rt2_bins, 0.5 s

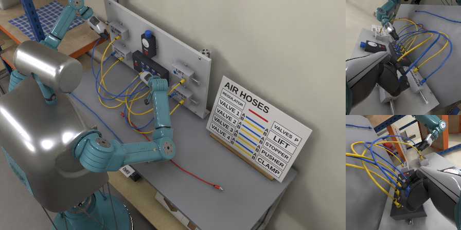R 567 51 150, 44 24 -87, 7 95 29, 0, tips 18 37 107, 19 54 108, 7 45 62. L 565 388 253, 35 12 -93, -8 99 9, 0, tips 17 -37 107, 19 -53 109, 6 -45 63. Base. Camera -201 -856 1337, 46 45 -77, 70 -71 0

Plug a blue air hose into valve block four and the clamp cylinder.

0 131 130 125 128 128 128 255 128 128 128 128 128 128 128 128 128 131 128 128 129 128 128 255 128 128 128 128 128 128 128 128 128 128 128 128
